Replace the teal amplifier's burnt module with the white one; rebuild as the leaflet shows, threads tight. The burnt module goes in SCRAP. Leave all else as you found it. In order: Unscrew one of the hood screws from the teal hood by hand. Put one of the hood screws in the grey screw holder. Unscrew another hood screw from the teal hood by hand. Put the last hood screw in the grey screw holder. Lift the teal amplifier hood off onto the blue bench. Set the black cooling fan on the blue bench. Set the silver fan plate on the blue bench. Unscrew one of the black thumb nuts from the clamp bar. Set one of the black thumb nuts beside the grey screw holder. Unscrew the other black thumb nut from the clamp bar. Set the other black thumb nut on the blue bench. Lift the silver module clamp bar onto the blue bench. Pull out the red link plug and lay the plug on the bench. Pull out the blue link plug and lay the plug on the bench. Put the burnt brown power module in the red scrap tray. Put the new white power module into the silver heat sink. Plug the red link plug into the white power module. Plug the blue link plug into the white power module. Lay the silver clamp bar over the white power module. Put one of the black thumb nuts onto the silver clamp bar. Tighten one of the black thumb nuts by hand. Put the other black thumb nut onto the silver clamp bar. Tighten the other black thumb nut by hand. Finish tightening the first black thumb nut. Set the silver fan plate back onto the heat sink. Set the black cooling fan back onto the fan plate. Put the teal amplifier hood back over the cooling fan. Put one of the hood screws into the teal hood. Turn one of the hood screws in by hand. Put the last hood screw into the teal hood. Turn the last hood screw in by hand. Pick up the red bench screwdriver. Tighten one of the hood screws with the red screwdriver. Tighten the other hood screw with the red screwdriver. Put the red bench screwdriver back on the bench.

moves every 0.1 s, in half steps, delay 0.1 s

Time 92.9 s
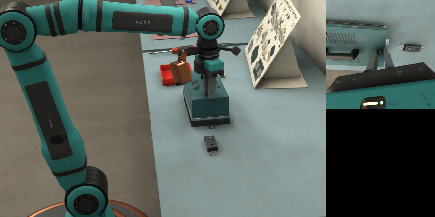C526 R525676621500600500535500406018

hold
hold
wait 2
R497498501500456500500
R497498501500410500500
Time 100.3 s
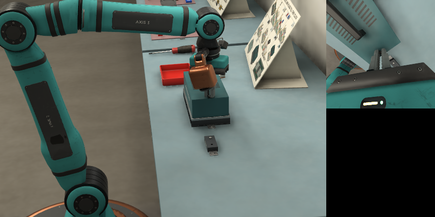C526 R525676621500600500592500461007

R498498499500492500500
R498498499500454500500
R498498499500410500500
R498498499500376500500
R498498499500364500500
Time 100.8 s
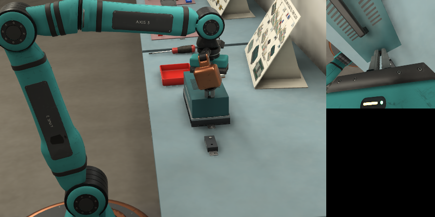C526 R525676621500600500599500483008

R498498499500362500500
R498498499500362500500
R498498499500362500500
R498498499500362500500
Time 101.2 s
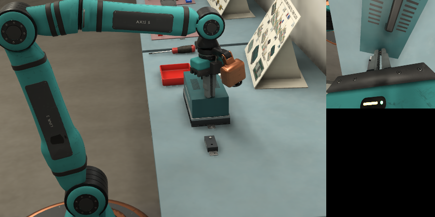C526 R525676621500600500580500560008

R498498499501362498500
R498498499501364498500
R498498499501364498500
R498498499500364500500
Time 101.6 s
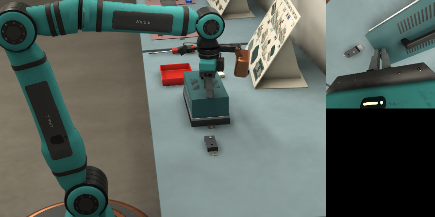C526 R525676621500600500510500600008

R498498499500362500500
R497498501499362502500
R497498501499362502500
R497498501499362502500
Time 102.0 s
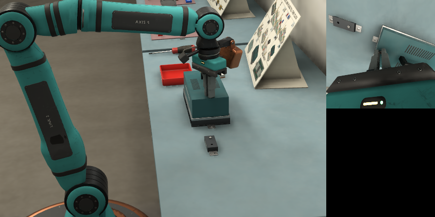C526 R525676621501600500434501575008

R497498501502362501500
R498498499502362501500
R498498499500362500500
R498498499499362502500
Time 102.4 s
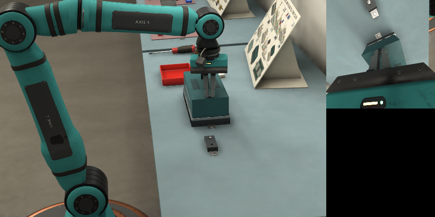C526 R525676621501600500400501502008

R497498501499362502500
R497498501499364502500
R497498501500364500500
R497498501498370499500
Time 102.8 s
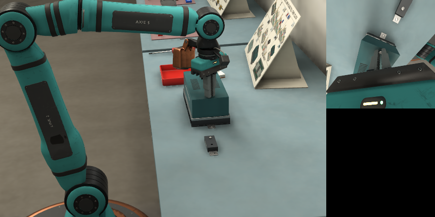C526 R525676621500600500431501428008

R497498501500408500500
R498498499500452500500
hold
hold
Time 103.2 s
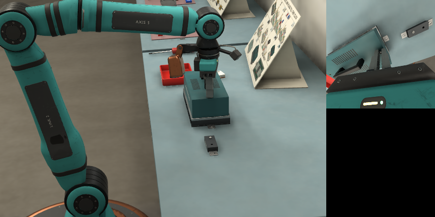C526 R525676621500600500484501401008

hold
R497498501498500499510
hold
hold
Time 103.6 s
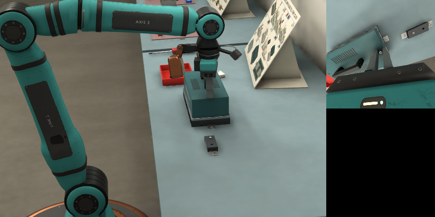C526 R525676621500600500485500401018

hold
R498498499500508500500
R498498499500546500500
R498498499502590501500
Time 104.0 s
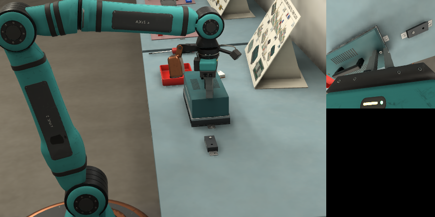C526 R525676621500600500483500401018

R498498499502624501500
R498498499500636500500
R498498499500638500500
R498498499500638500500
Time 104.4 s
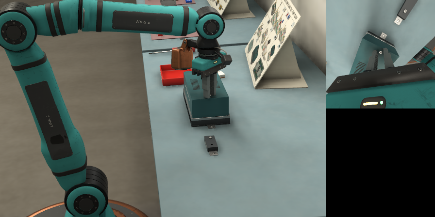C526 R525676621500600500423500436018

R498498499501638498500
R498498499501638498500
R498498499501638498500
R498498499501638498500
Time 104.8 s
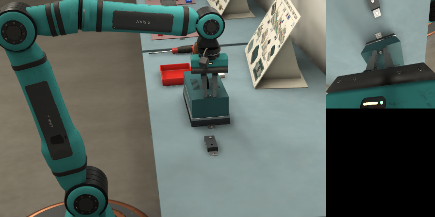C526 R525676621500600500401500513018

R498500499500638500500
R498498499500638500500
R497498501500636500500
R497498501501636498500
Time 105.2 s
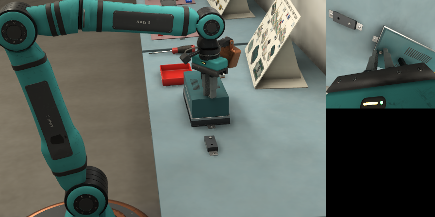C526 R525676621500600500443500582018

R497498501501636498500
R498498499501638498500
R498498499500638500500
R498498499500638500500
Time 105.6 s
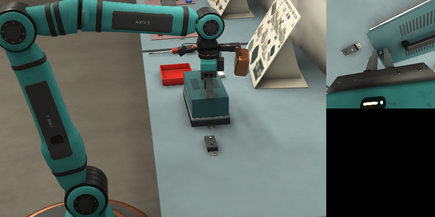C526 R525676621500600501521499598018

R498498499500638500500
R498498499500638500500
R498498499500638500500
R498498499500638500500
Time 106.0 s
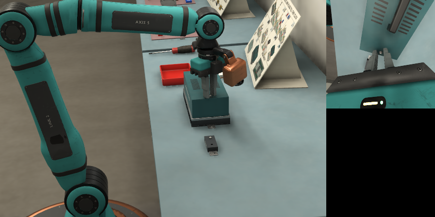C526 R525676621501600501586499550018

R498498499499638502500
R497498501499630502500
R497498501500592500500
hold
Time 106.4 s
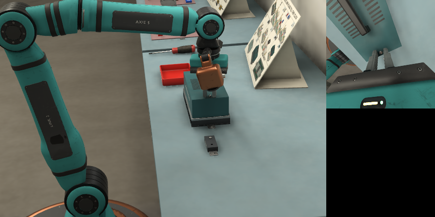C526 R525676621500600500596500473018

R498498499500512500500
hold
hold
R498498499500500500482
